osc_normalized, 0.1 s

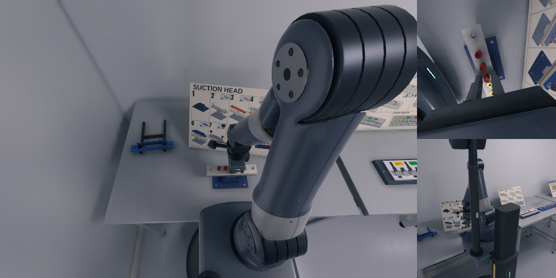R 306 48 102, 1 0 -100, 100 0 1, 22. Base. Head -2 56. Camera 11 151 744, 56 -2 -83, -3 -100 0

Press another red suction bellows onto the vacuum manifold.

[0.001, 0.002, 0.009, 0.000, 0.000, 0.000, 0.52, 0.000, 0.000, 0.000, 0.000, 0.000]
